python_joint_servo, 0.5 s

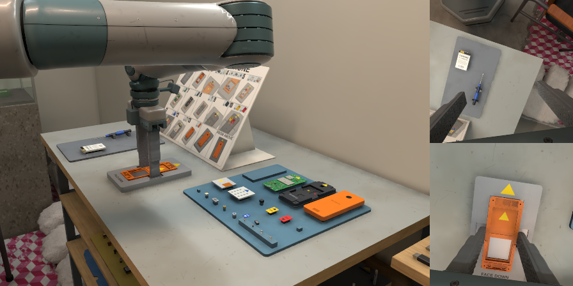R joints 91 47 -106 121 -98 76 -78, 506 -225 26, 0 0 -100, -45 -89 0, 56. L joints 110 34 -97 97 107 -92 62, 612 167 258, 0 0 -100, 0 100 0, 128. Torso joints 709. Base. Camera -183 -810 402, 82 47 -33, 50 -87 0
right.servo_j([1.585, 0.823, -1.851, 2.115, -1.708, 1.333, -1.363])
right.gripper.move(0.056)
left.servo_j([1.921, 0.589, -1.699, 1.690, 1.864, -1.605, 1.089])
left.gripper.move(0.128)
torso.move(0.709)
base.move(0.000, 0.000, 0.000)

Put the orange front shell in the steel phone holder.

right.servo_j([1.583, 0.821, -1.852, 2.105, -1.706, 1.334, -1.373])
right.gripper.move(0.050)
left.servo_j([1.921, 0.588, -1.699, 1.688, 1.864, -1.605, 1.088])
